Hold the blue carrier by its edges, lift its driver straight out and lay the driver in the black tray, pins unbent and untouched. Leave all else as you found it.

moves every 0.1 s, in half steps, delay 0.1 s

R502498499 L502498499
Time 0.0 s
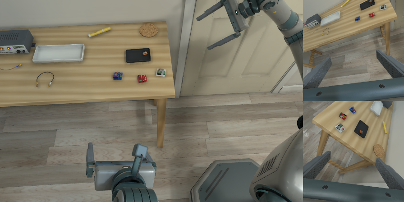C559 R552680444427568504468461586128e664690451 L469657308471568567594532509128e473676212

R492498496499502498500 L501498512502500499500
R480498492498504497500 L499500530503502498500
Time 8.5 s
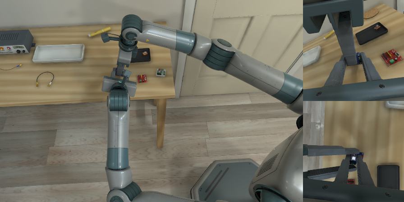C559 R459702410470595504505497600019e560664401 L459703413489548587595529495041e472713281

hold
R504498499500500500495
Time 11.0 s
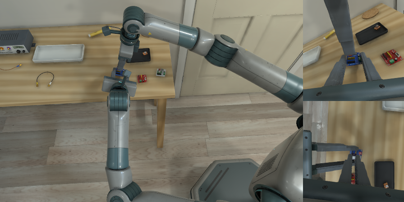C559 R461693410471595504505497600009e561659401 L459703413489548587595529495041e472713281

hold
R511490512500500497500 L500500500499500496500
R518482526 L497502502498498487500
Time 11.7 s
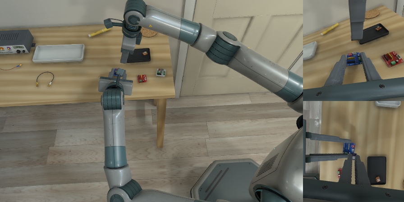C559 R466690420475597506506495600009e562655402 L457705414497551586599513496041e472713283

R556514598505502489500 L492530503496496473500
R555526593505502489500 L494530502
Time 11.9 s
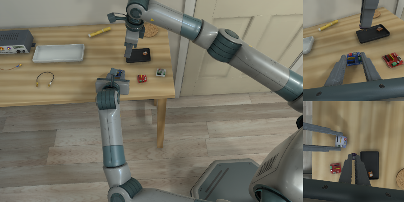C559 R470691427477597506506495600009e563654402 L456707414500552585600505497041e473713284

R552536581506502491500 L498524501498500494500
R543546565504500492500 L500516500
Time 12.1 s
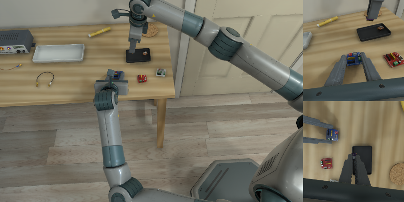C559 R474693435480598508506493600009e564654404 L455710414502553585600501497041e473714284

R532548546
R521546530 L503502500500500500517
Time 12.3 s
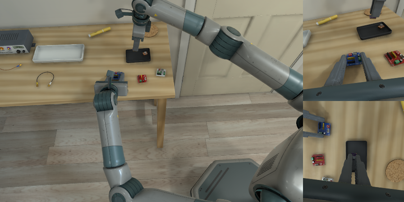C559 R478698442483598509506492599009e567657409 L455712414502553585600500497041e473715284

R512536514
R508526504 L503496498500500500518
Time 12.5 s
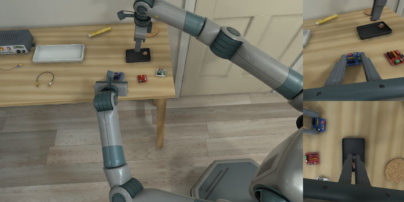C559 R478702444483598510506491599009e568660411 L455712414502553585600500497058e473715284

L503486493
L501472487
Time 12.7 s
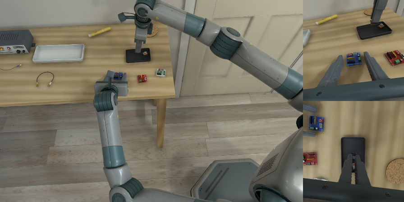C559 R479704444483598510506491599009e568661412 L455712414503553585600500497059e473715284

R504498499 L500456478
L498444465497498500505e490478492
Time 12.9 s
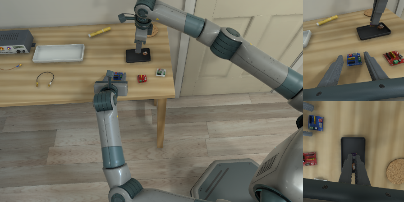C559 R479704444483598510506491599009e568662412 L455709412502553585600500497059e473713283

L495434447486492500500
L491430435474484498503
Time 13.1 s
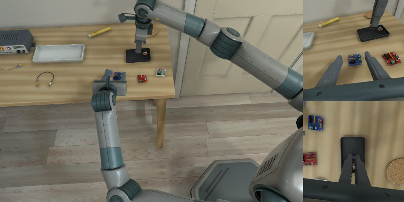C559 R479704444483598510506491599009e568662412 L455705410502554584600500498064e472712282

L481426420467480498500
R506498498 L475432412464480498500
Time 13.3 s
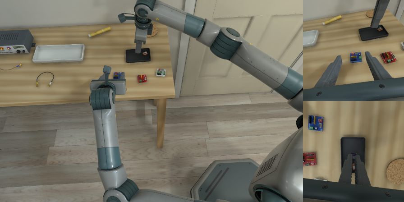C559 R479704444483598510506491599009e568661412 L454699404498560580600500503067e470707281

L471440413469484497500
L471452420474486498503
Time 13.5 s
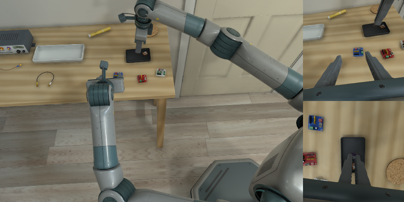C559 R479704444483598510506491599009e568661412 L451693396494568573600500509067e468699280

L475466437480490499500
L481476452486492500500
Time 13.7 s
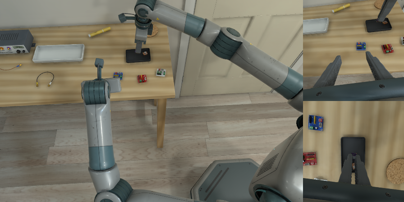C559 R479704444483598510506491599009e568662413 L449689389491573568599500513070e466693278

L489484474490496500500
hold
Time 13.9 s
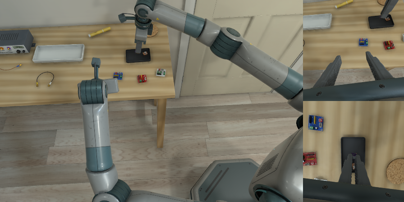C559 R479704444483598510506491599009e568662413 L447687385490576564599500515070e465689276

hold
hold
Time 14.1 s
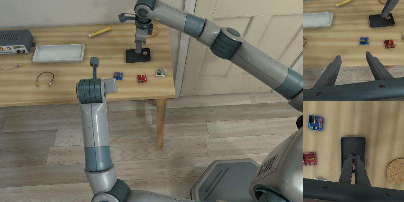C559 R479704444483598510506491599009e568662413 L446687385490577563599500515070e465688277

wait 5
R506498498
hold
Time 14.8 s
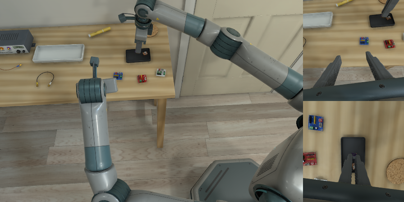C559 R479704444483598510506491599009e569662413 L446687385490577563599500515070e465688277

hold
hold
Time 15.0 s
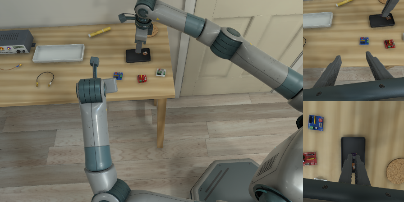C559 R479704444483598510506491599009e569662413 L446687385490577563599500515070e465688277

R503508498e489512491
R503518498
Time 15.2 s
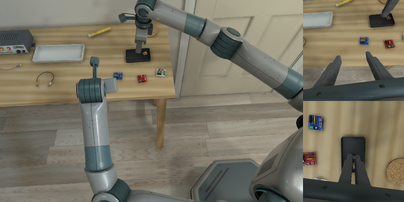C559 R479704444483598510506491599009e569662413 L446687385490577563599500515070e465688277

R503528498
R504530499
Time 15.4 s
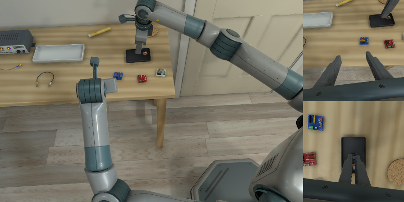C559 R479707443483598509506491599009e569665413 L446687385490577563599500515070e465688277

R504524499
R504520499
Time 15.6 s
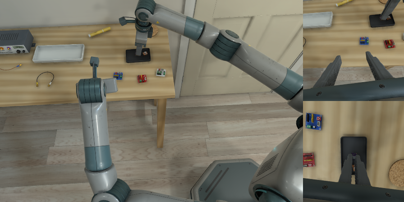C559 R479709444483598510506491599009e569666414 L446687385490577563599500515070e465688277

R503514498
L503498498
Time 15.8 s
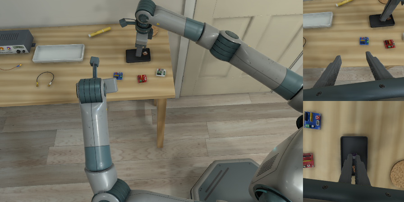C559 R479710444483598510506491599009e569667414 L446687385490577563599500515070e465688277

hold
R504506499
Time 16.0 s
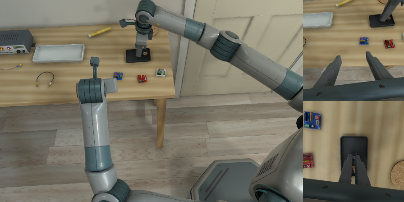C559 R479710444483598510506491599009e569668415 L446687385490577563599500515070e465688277

hold
hold
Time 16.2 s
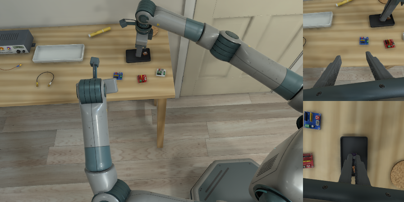C559 R479710444483598510506491599009e569668415 L446687385490577563599500515070e465688277

R504498499500500500500
hold
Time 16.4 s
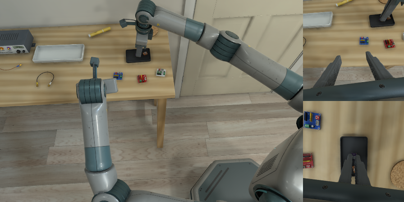C559 R479710444483598510506491599009e570668415 L446687385490577563599500515070e465688277

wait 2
R504498499500500500515
hold
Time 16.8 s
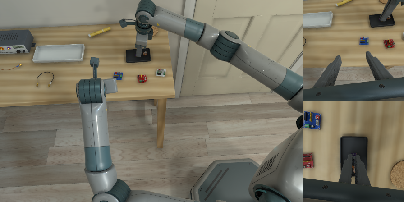C559 R479710444483598510506491599013e570668415 L446687385490577563599500515070e465688277

hold
hold
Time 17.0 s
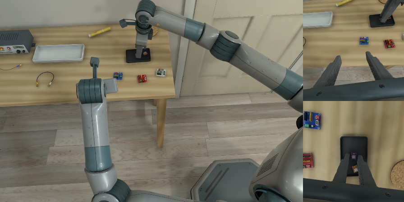C559 R479710444483598510506491599024e570668415 L446687385490577563599500515070e465688277

R503496498
R505492497
R509482496
R514464495
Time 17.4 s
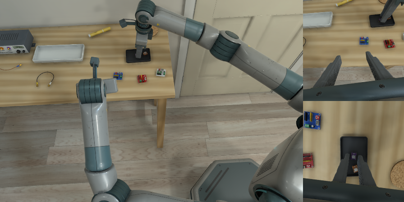C559 R479710443483598510506491599024e569667415 L446687385490577563599500515070e465688277

R520448493500500503509
R530438491498500511500
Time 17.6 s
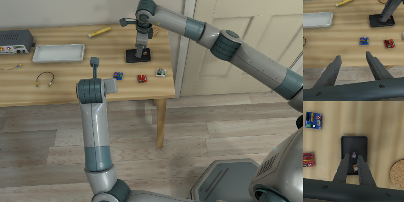C559 R480707443483598510506491599024e571665416 L446687385490577563599500515070e465688277

R541434489499500520518
R558438489500498524500
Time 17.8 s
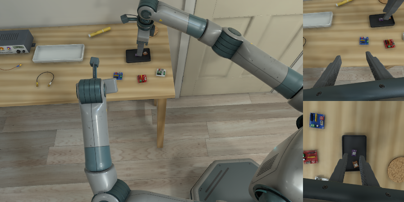C559 R481703442481598510506491599033e572665418 L446687385490577563599500515070e465688277

R570444488501498526510
R575454489500498522500
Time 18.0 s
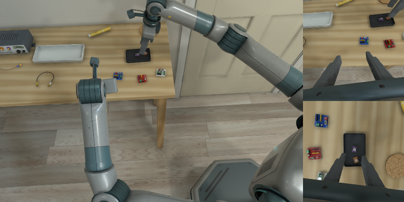C559 R485697442474596510507491599046e580667425 L446687385490577563599500515070e465688277

R572466489498498518504
R560478492499498513500
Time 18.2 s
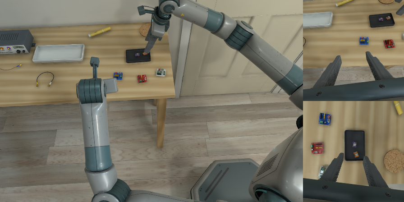C559 R491693441467594511507490599056e589670433 L447687385490577563599500515070e465688277

R547486494499498508500
R528494495
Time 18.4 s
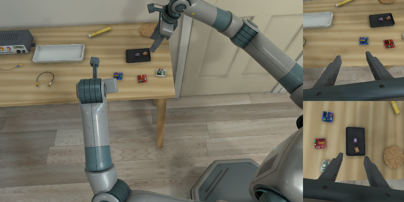C559 R497691440462592511507491599060e595673437 L447687385490577563599500515070e465688277

hold
hold
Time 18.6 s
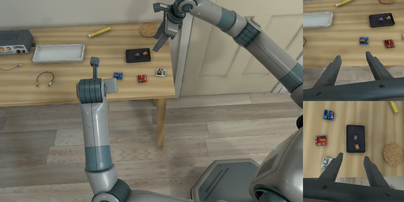C559 R500690440461591511506491599060e598674439 L447687385490577563599500515070e465688277

hold
hold
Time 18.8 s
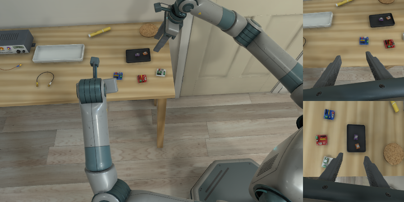C559 R500690440461591510506492599060e598674439 L447687385490577563599500515070e465688277

hold
hold
R500498500
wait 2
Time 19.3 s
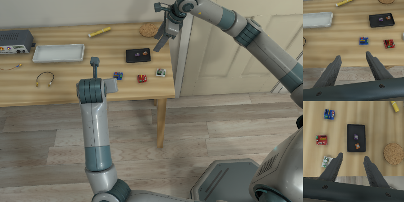C559 R500690440461591510506492599060e598674439 L447687385490577563599500515070e465688277

hold
hold
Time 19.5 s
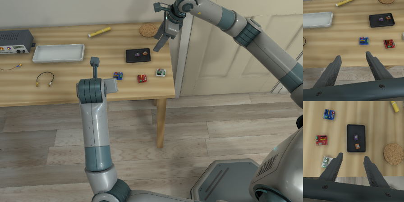C559 R500690440461592510506492599060e598674439 L446687385490577563599500515070e465688277

hold
hold
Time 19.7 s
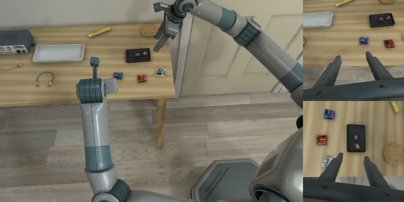C559 R500690440461591510506492599060e598674439 L447687385490577563599500515070e465688277

hold
hold
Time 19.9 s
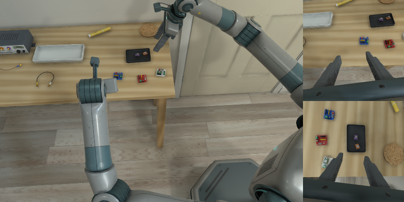C559 R500690440461591510506492599060e598674439 L446687385490577563599500515070e465688277

hold
hold
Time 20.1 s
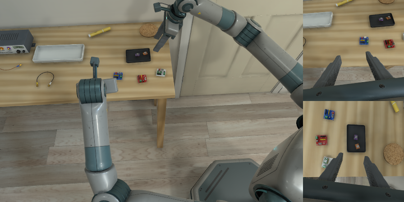C559 R500690440461591510506492599060e598674439 L446687385490577563599500515070e465688277

done
